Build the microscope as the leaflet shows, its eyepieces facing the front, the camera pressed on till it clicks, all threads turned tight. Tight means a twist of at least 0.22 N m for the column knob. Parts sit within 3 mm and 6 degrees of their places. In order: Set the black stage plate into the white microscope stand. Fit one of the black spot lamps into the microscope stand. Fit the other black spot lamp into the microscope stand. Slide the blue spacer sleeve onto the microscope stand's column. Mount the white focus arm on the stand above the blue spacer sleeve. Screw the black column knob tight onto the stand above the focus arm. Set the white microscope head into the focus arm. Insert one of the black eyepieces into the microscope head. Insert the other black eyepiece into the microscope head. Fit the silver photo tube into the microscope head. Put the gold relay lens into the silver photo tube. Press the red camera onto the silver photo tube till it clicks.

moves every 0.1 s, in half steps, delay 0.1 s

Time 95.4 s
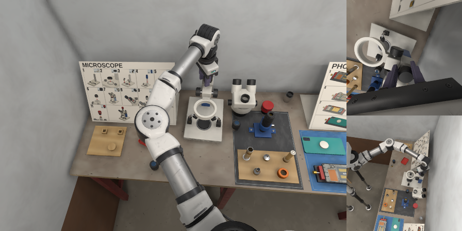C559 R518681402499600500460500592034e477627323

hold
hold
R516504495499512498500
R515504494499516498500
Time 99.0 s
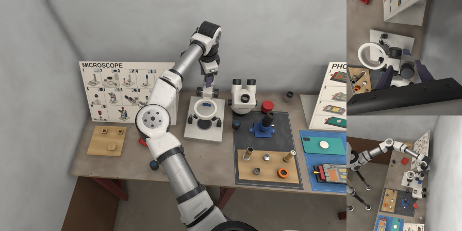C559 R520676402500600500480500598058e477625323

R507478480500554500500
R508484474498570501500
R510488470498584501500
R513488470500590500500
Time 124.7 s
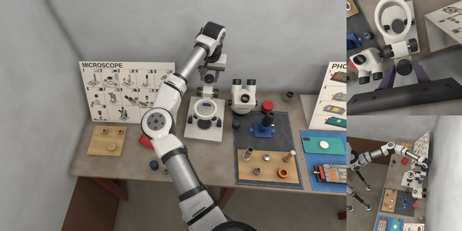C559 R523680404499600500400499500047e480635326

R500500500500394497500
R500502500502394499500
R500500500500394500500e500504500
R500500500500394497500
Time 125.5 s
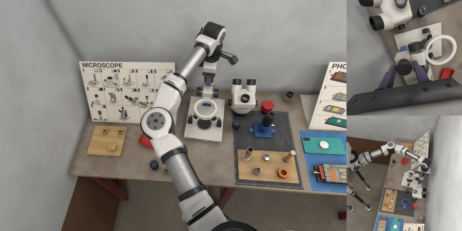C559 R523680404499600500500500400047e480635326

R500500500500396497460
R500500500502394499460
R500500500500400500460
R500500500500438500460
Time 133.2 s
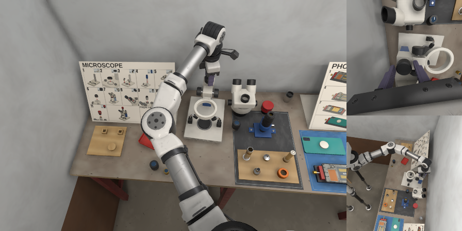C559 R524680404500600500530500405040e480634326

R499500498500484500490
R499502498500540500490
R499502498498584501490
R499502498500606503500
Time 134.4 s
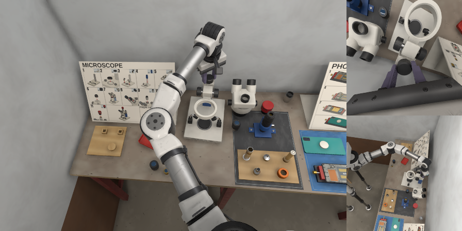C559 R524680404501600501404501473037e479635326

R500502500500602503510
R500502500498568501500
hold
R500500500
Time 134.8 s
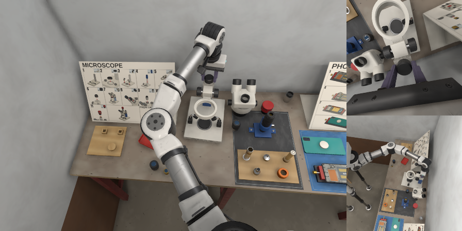C559 R523680404500600500405500530038e480636326

R500500500
hold
hold
hold
R500500500502456499500
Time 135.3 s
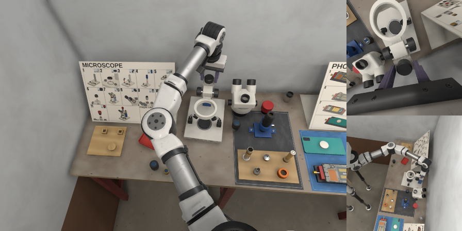C559 R523680404500600500405500531047e480636326

R500500500502412499500
R500500500502394499500
R500500500500392500500
R500500500499392498500
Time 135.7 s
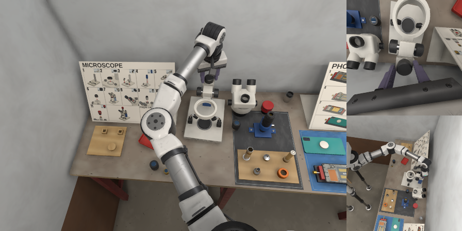C559 R523681404499600500408500461047e480635326

R500500500500392497500
R500500500502394499500
R500500500502394499460
R500500500500392497460e500502500
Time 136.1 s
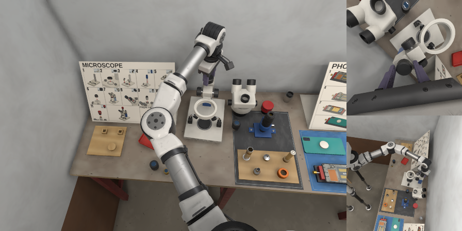C559 R524680404500600501463500407047e480635326

R500500500500398497460
R500500500500436500460
R499500498500478500500
R500500500500516500500
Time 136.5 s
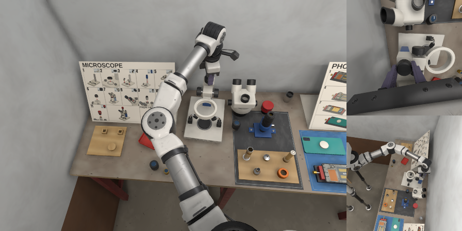C559 R524681404500600500510500400037e480635326

hold
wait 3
R499500498500504500515
hold
hold
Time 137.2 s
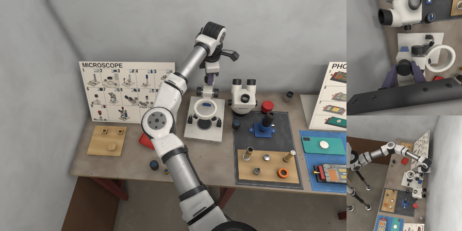C559 R524681404500600500503500400037e480635326

hold
hold
hold
hold
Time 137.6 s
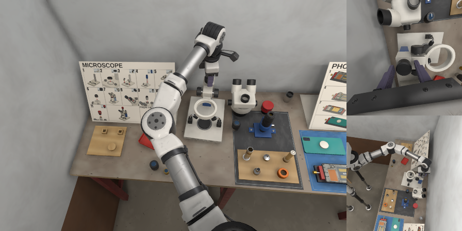C559 R524681404500600500502500400052e480635326

hold
R504470499500504500500
R513444498500514500515
R532450493500538500500
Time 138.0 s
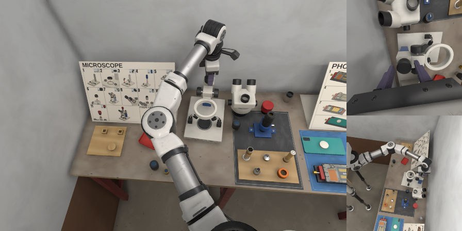C559 R525675404500600500497500400052e481632326

R552478489500562500533
R566502485501582502500
R574514482501592502540
R578518481500596500536
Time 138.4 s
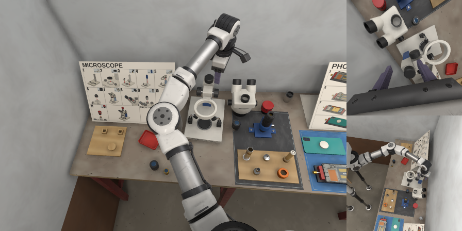C559 R538673401500600501444501417080e486631328

R577520482500594500529
R571518484500588500500
R564516485500580503500
R555512486501568502500
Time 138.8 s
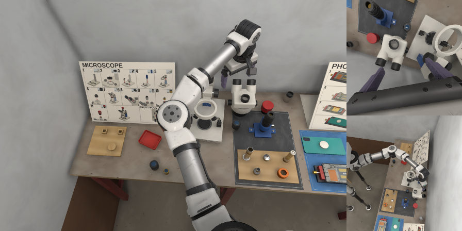C559 R553677397500600500405500469109e493633331

R547514490500558500500
R537520492500548500500
R530530493500536500500
R516532495500520500500
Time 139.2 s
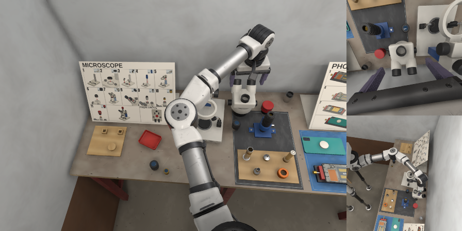C559 R561681395500600501400500505109e497636333

R506530498500508500500
R500518500
hold
hold
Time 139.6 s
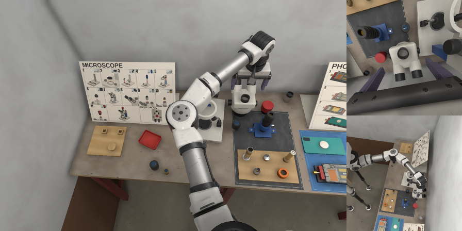C559 R562685395500600501400500508109e497638333

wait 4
R500524500
R499548498497502500500
R499562498
R499564498498502501500
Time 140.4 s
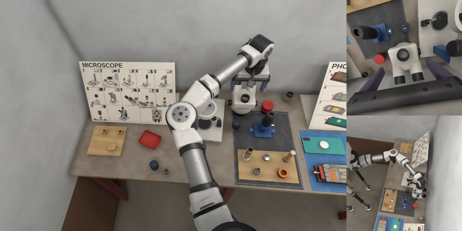C559 R562692395501600499400501509109e496642333

R499562498e498538501
R500554500
R500540500
R500528500
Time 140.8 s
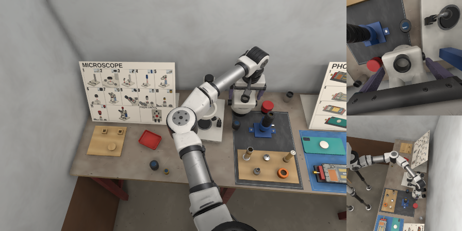C559 R562704395500600499400500510109e496649333

R500514500500500500500
hold
hold
R500500500500500500460
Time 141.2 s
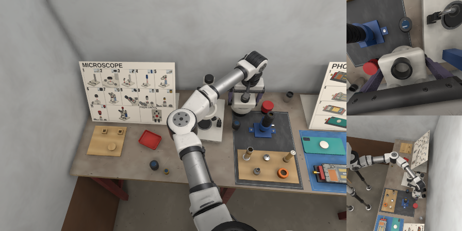C559 R562707395500600499400500510109e496650333

R500500500500500500460
R500500500500500500460
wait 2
R500500500500500500460
R500500500500500500490
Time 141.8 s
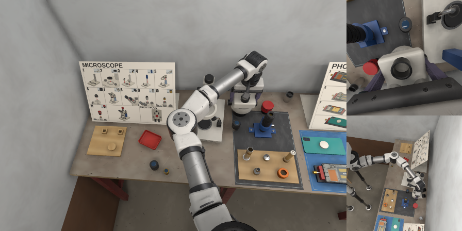C559 R562707395500600499400500510094e496650333

R500500500500500500490
R500500500500500500490
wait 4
R499470498500496500500
R495438494500488500500
R485408486502468499500
R475396476502448499500
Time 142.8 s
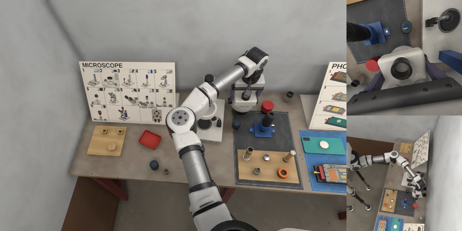C559 R561698393500600498400500498094e494645333

R470406473503438500500
R470420470503436500500
R472428469502434499500
R470430470502434499500
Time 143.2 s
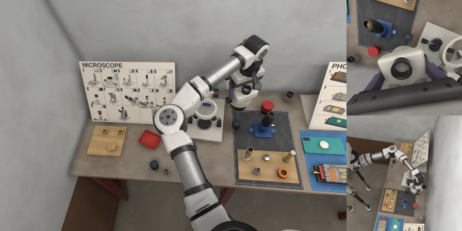C559 R554681387500600499412500453094e486636329

R470436473501434502500
R470440473501434502500e471446474
R472444473503436500500e471444472
R471446474503436500500e475452474
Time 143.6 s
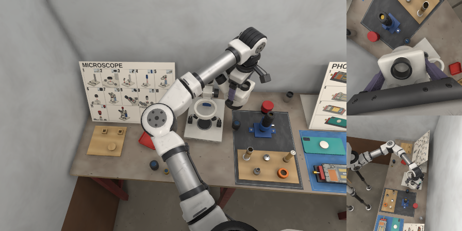C559 R548670381500600500445500417094e479626324

R472452476501434502500e479462476
R473456478500434500500e480466477
R473462478500436500500e480470477
R472466479500436500500e479470476
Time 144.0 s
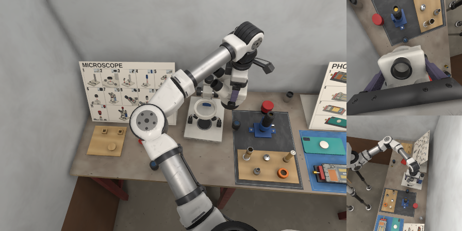C559 R542662376499600500490500400094e475620319

R470474477500434500500e477472472
R469478476500434500500e474474469
R464486472500436500500e470492473
R461490472500436500500
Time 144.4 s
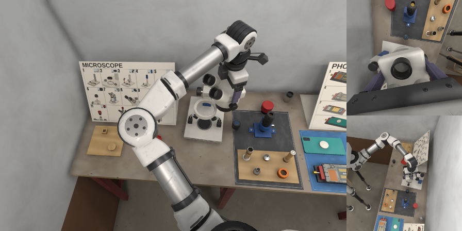C559 R535658371499600499539500408094e468616313

R458496471500436500500
R456500468500436500500
R455504466500436500500
R454506469500438500500
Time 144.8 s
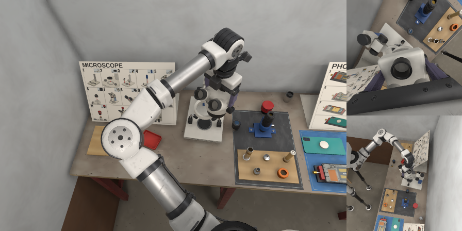C559 R526660365500600499577500436094e460614304

R458508471500446500500
R462508473500452500500
R468506477500460500500
R473504480500468500500e479512478
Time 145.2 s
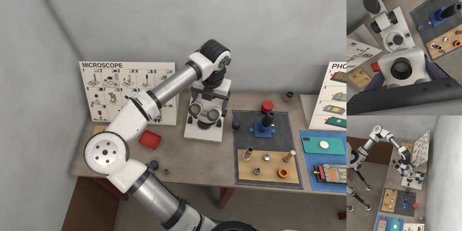C559 R518663359500600500595500469094e454612295

R482502486500476500500
R488500491500484500500
R494496495498492501500
hold
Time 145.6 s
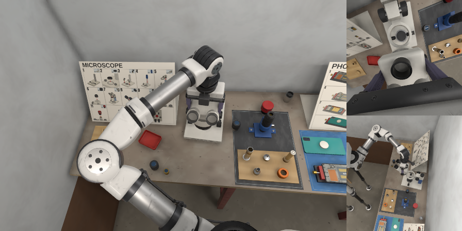C559 R515664357500600500598500481094e451614293

hold
hold
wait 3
R504492522
R509492546
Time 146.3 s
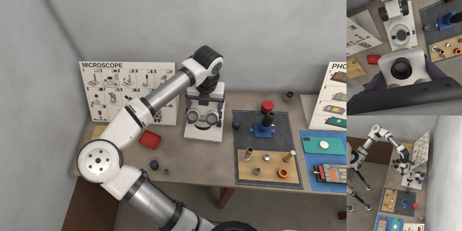C559 R515664358500600499598500481094e452614295

R514494562
R515496566
R513500560502500499500
R512504549
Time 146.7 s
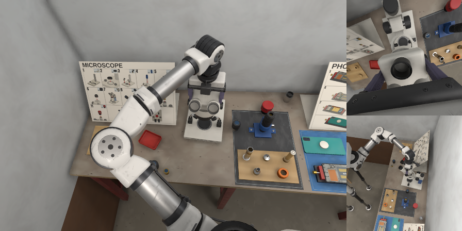C559 R517665371500600499598500481094e459615304

R506510528
R502512509
R499510498
R500506497
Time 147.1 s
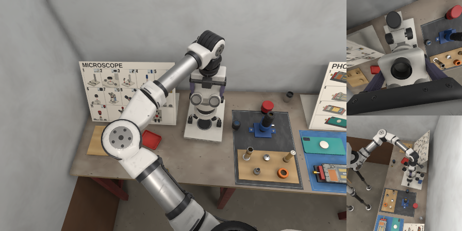C559 R518668376500600500598500481094e461617307

R502502499
hold
hold
hold
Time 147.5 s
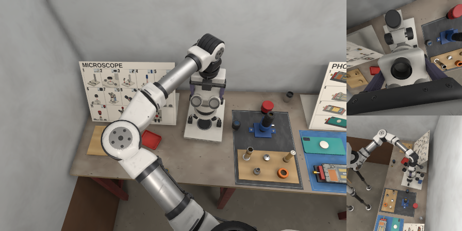C559 R518670376500600500598500481094e461618307

R500494497
R500506497
R500522497
R500530497
R500530497
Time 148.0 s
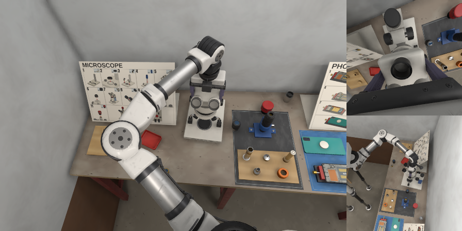C559 R518674376500600501598500481094e460620307

R500520497
R500512497
hold
hold
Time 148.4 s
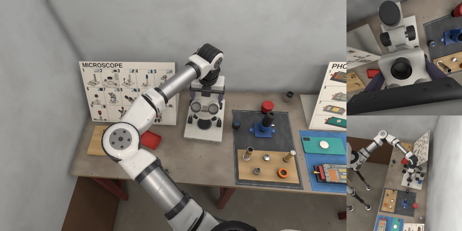C559 R518679376500600500598500481094e459622307

R500506497499500498513
hold
R502506499
hold
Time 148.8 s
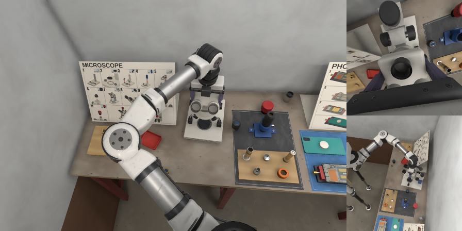C559 R518679376500600500598500481094e460622308

R499504498500500500500
hold
hold
hold
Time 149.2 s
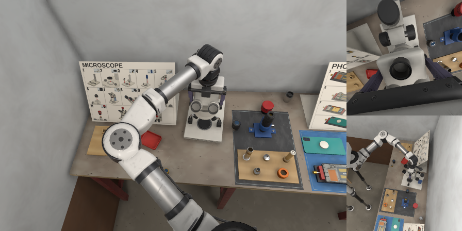C559 R518680376500600500598499481107e459622308

R500476500
R500450500
R500432500
R500428500
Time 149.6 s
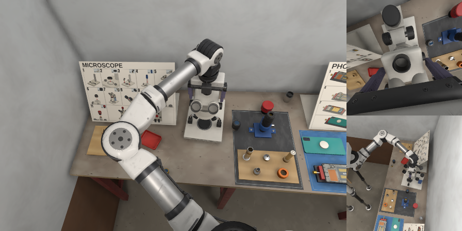C559 R518671376501600500598499481107e460618307

R494428495503498500500
R479430486504492499492
R449446468512482499500
R420468453517472500484e430510417
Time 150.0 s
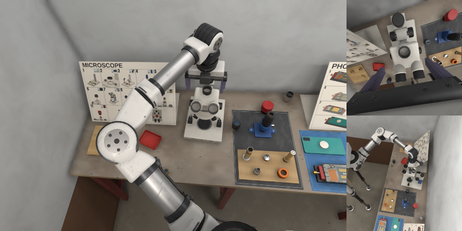C559 R513657373501600504599500488107e458611300

R400488443522466499500e416532398
R391506441524464499474
R390522443527466502500
R392536446526468505478
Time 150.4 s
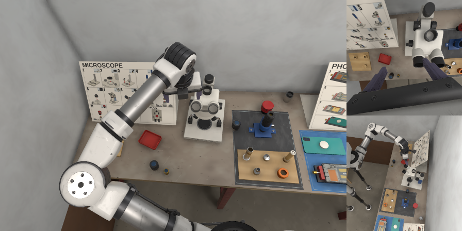C559 R491657361497597523599500513081e441617275

R393550450525470506500
R397560452522470506497
R401568454520470507500
R406572455519472508500
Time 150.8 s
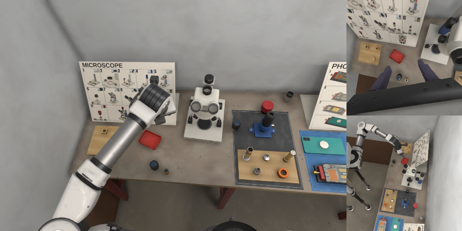C559 R468670351486592537593500536071e434625250

R417570460515474506500
R428562464512478506500
R443550470509482506500
R458540477506486505500
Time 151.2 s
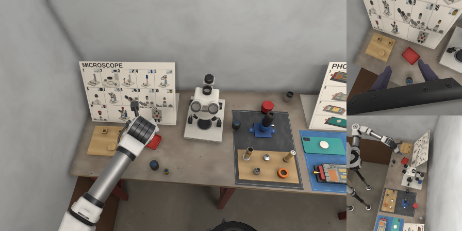C559 R453683343475587543586499551071e433634234

R476522488
R492508496501498502500
hold
hold
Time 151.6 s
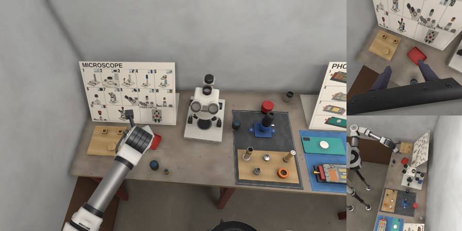C559 R450686341472586544585500553071e433636231

hold
hold
hold
R498500501
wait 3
B499499500
B498495500
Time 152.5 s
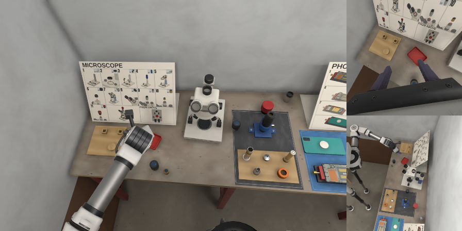C559 R449686341472586544585500553071e433636231

B495489500
R503498500 B492483500
B489478500
B487473500
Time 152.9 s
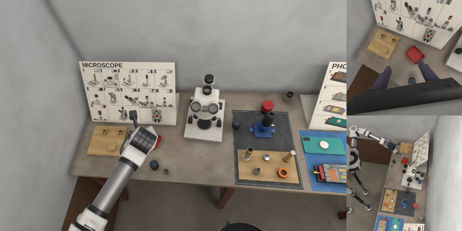C559 R455686340472586543585500553071e440636230

R500500500 B486469500
B484465499
B482462499
B481460500
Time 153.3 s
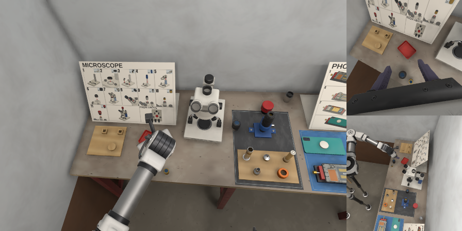C559 R470686336473586544585500553071e456636226

B481458500
B480457500
B480457500
B481459500
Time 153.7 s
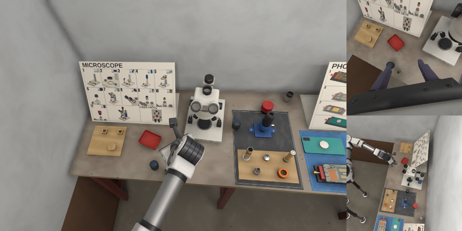C559 R489686331472586544585500553071e475636220

B482461500
B483463500
B484466500
B485470499
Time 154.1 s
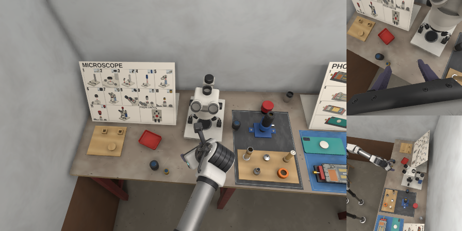C559 R507686326472586544585500553071e492636216

B488474499
B490479500
B493484500
B495490500
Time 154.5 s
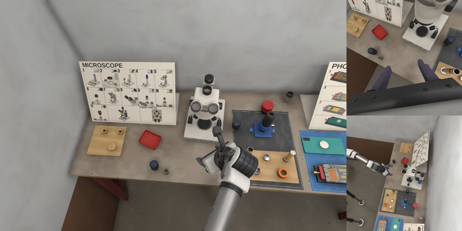C559 R519686323472586544585500553071e503636213

hold
hold
hold
hold
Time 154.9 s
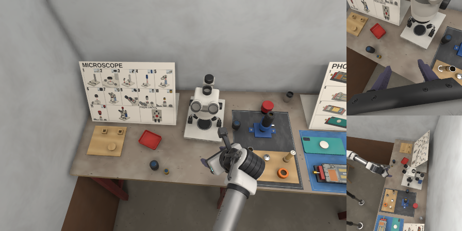C559 R520686323473586544585500553071e504636213

hold
hold
hold
R468510501504494502500
